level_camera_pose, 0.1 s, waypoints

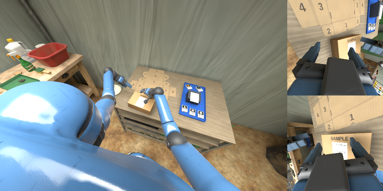R 26 673 543, -34 77 53, 82 53 -24, 94. L -147 672 641, 65 76 -4, 60 -54 -58, 94. Base. Head 29 51. Camera 1606, 0 79 62, 100 -1 0
R507668386466577553582553476094 L463668410565576496560446442094 B500500500 E500500

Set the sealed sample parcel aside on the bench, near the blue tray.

R508668385465577554581554477094 L464667409564577497561446442094 B489406541
